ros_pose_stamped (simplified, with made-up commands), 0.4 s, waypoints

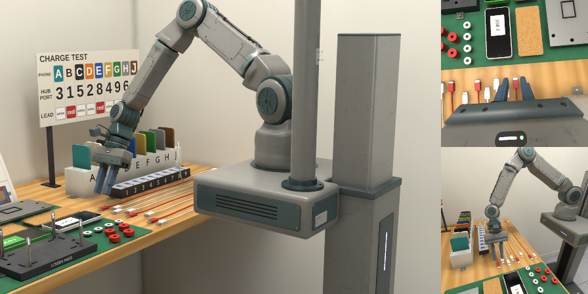R 565 141 59, -3 45 -89, 100 5 -1, 25. Base. Camera -658 1197 503, 59 -78 -20, -79 -61 0
pose: {position: {x: 0.5653, y: 0.1413, z: 0.0590}, orientation: {x: -0.670, y: -0.705, z: -0.159, w: 0.172}}
gripper: {position: 0.0248}
base: {forward: 0.0000, left: 0.0000, turn_left: 0.000}

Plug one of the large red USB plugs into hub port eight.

pose: {position: {x: 0.5646, y: 0.1470, z: 0.0507}, orientation: {x: -0.670, y: -0.702, z: -0.168, w: 0.175}}
